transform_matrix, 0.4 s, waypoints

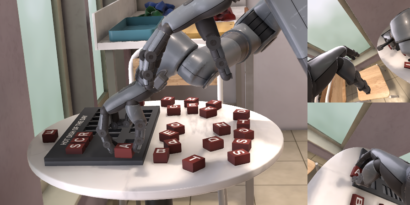R 551 -94 52, 1 -1 -100, 97 -24 1, 32, tips 17 20 123, 25 68 125, 6 69 124, -13 40 65. L 426 100 235, 0 0 -100, -100 0 0, 96, tips 17 13 122, 29 -106 123, 6 -107 125, -18 -107 121. Base. Camera 469 872 419, 2 -96 -28, -100 0 -6
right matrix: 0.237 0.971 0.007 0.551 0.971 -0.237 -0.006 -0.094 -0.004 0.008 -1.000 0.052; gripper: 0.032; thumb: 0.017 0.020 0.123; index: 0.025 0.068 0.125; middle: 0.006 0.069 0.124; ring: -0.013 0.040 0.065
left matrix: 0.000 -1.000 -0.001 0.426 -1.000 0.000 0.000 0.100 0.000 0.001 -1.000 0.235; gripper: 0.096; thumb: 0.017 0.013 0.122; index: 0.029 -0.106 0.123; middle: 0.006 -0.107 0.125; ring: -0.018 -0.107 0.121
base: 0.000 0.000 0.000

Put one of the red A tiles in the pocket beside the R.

right matrix: 0.245 0.970 0.011 0.604 0.970 -0.245 -0.005 -0.188 -0.002 0.012 -1.000 0.066; gripper: 0.017; thumb: 0.018 0.034 0.121; index: 0.024 0.061 0.123; middle: 0.006 0.064 0.123; ring: -0.013 0.040 0.061
left matrix: 0.000 -1.000 0.000 0.427 -1.000 0.000 0.001 0.100 -0.001 0.000 -1.000 0.236
